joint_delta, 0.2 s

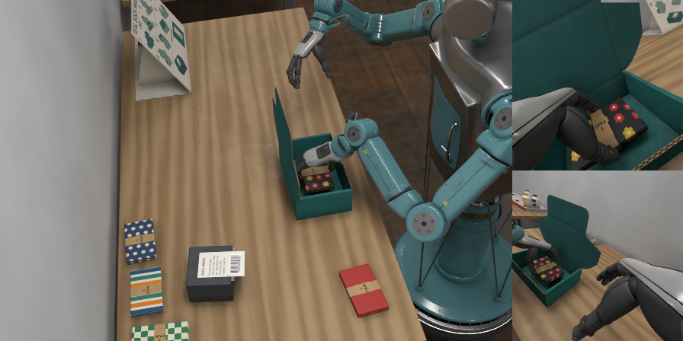R joints 34 48 1 124 75 -90 30, 460 -251 971, -11 41 -91, 97 26 0, 91, tips 15 -6 125, 21 100 126, 4 100 126. L joints 50 15 -54 112 16 -90 67, 505 0 840, 1 -27 -96, -100 -1 0, 75, tips 15 -3 125, 21 -92 126, 4 -93 125. Torso joints 234. Base. Camera 765 1239 2119, -5 -71 -71, -99 14 -7

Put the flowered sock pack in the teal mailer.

R499500500500500500500499t500500500i500501500m500500500 L471506486475473546503485t501483500i500511501m500506500 B500500500
